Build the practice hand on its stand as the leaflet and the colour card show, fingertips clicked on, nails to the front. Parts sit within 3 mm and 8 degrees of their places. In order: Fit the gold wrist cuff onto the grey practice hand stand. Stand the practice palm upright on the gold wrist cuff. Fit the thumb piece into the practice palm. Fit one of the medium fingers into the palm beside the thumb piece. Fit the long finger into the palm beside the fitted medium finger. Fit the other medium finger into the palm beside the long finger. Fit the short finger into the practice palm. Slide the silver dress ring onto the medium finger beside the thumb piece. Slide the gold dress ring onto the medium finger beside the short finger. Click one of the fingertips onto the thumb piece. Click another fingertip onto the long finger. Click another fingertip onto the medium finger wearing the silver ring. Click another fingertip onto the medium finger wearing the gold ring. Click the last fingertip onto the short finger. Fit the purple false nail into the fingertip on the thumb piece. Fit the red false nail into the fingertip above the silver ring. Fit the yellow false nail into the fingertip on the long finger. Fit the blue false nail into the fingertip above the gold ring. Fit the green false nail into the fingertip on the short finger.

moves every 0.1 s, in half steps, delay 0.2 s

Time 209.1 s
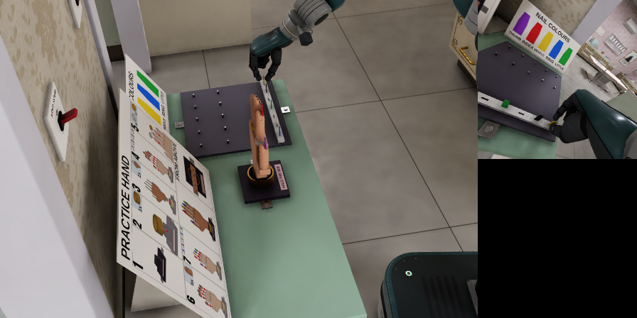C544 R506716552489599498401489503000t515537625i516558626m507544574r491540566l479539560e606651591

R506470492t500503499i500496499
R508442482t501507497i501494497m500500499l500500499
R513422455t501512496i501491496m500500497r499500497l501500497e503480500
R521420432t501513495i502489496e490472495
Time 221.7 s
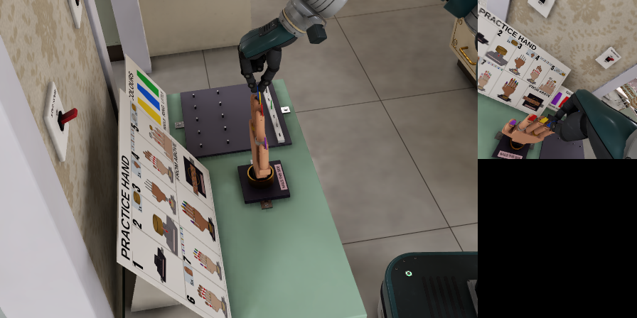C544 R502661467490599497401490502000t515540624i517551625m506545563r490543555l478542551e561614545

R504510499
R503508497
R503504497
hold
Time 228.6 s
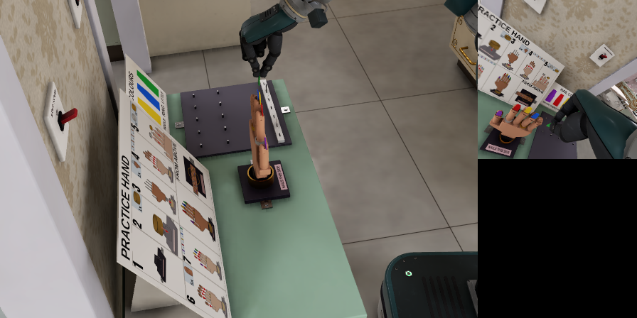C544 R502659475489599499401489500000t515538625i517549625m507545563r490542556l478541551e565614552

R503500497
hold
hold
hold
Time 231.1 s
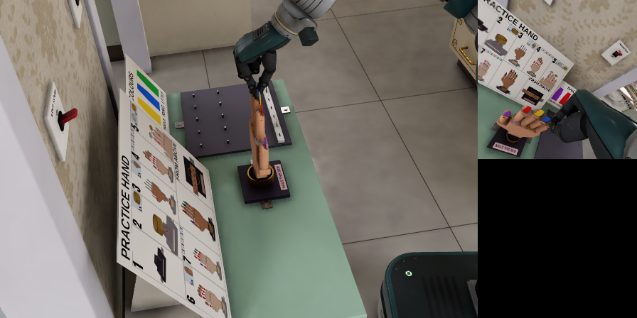C544 R501666472495600500400495498000t515538624i517550625m507545563r490543556l478542551e562617549

Rt500499500
Rt501496500i499508502m500500501r500500501l500500501
Rt500490499i498513499m500499505r500498504l500498504
Rt500486499i498514499m500499506r500499503l500499503
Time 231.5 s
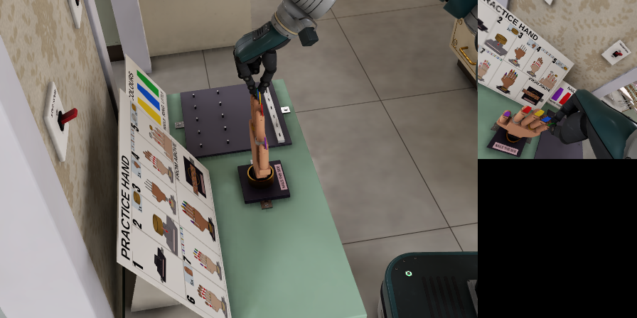C544 R500666472495600500400495498000t515535625i517550625m507545563r490543556l478542551e562617549

Rt500490500i499515499m500500506r500498506l501498505
Rt500496500i499510500m500500502r500499505l500500503
Rt500501500m500500502r500500504l500500503
R501496499m499500502r500500502l500500502
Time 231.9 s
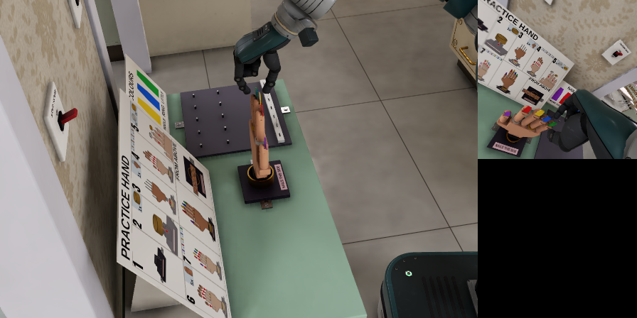C544 R501666472495600500400495498014t515524624i515562625m507544568r490541559l478541554e562617549

R501476499r500500502
R506454500m500500502
R523444519m500500502r500500502l501500501
R541448541e541480541
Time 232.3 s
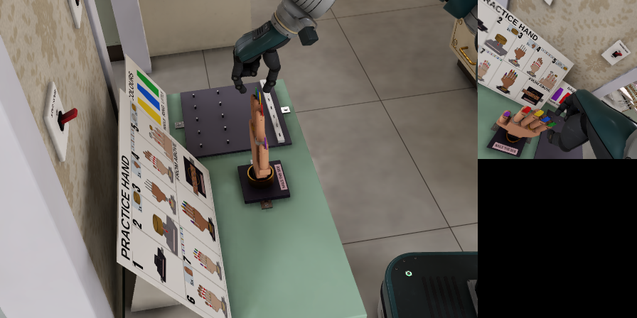C544 R500664472495600500400495498018t515524624i515570625m506544571r490541564l478540558e562616549

R554454559m500500502
R557460559l500499501
R547470549i500499500
R534480534m500500501
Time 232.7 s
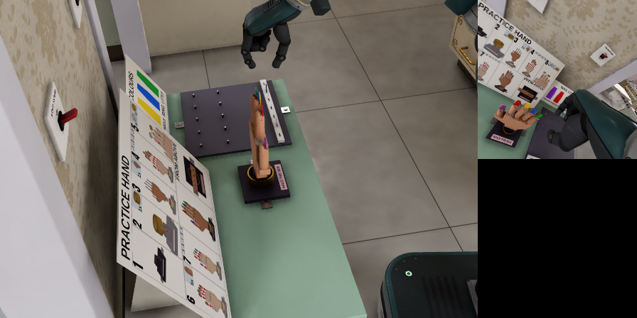C544 R507654480495600500400495498018t515524624i515570625m506544573r490541566l479540559e569613556

R521490516
hold
hold
hold
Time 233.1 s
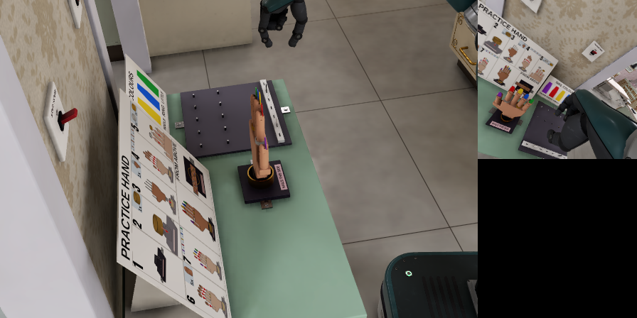C544 R515649488495600500400495498018t515524624i515570625m506544574r490540566l478539560e576613563

hold
R501498499
hold
hold
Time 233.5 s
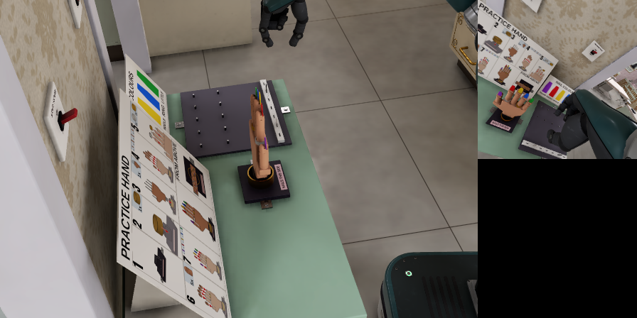C544 R515649488495600500400495498018t515524624i515569625m506544574r490540566l478539560e576613563

hold
hold
hold
hold
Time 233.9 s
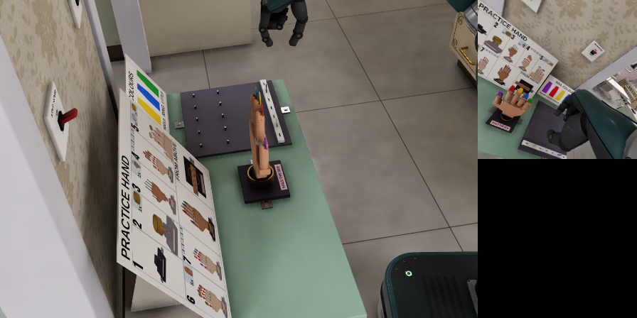C544 R515649488495600500400495498018t515524624i515569625m506544574r490540566l478539560e576613563

hold
hold
hold
hold
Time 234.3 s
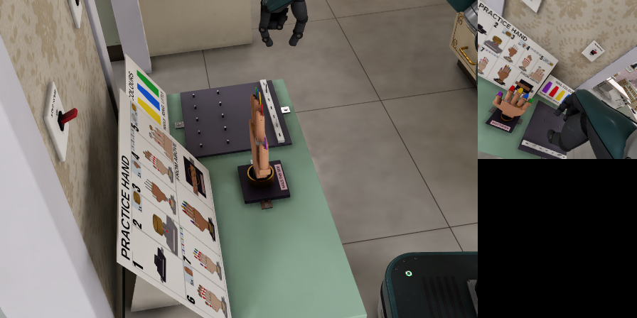C544 R515649488495600500400495498018t515524624i515569625m506544574r490540566l478539560e576613563

done
